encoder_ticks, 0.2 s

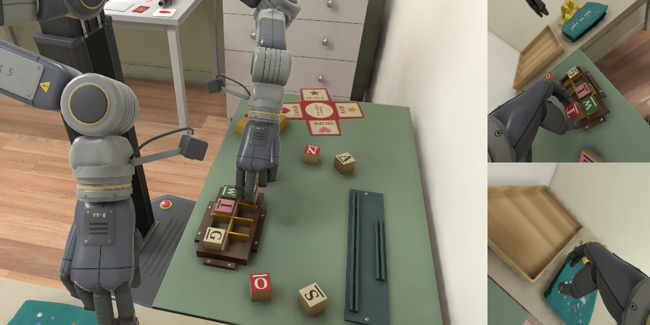R joints 98 98 -104 102 56 -68 86, 364 -572 172, 0 0 -100, 34 -94 0, 42, tips 15 18 125, 23 76 126, 6 75 125, -10 40 66, -21 39 59. L joints -10 60 -77 67 65 -53 -12, 403 -222 59, -1 1 -100, -12 99 1, 30, tips 15 -23 125, 24 -68 126, 6 -68 126, -10 -41 59, -21 -41 54. Torso joints 596. Base. Camera 589 -789 626, -25 72 -65, 95 32 -1
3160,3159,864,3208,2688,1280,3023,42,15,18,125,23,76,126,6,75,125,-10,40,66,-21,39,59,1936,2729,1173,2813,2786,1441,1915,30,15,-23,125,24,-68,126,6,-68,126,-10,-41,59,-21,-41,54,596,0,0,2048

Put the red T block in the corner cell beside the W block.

3160,3159,864,3208,2688,1280,3023,42,15,18,125,23,76,126,6,75,125,-10,40,66,-22,40,59,1930,2726,1172,2809,2782,1445,1918,16,15,-30,124,23,-65,125,6,-65,124,-10,-41,59,-21,-41,54,596,0,0,2048
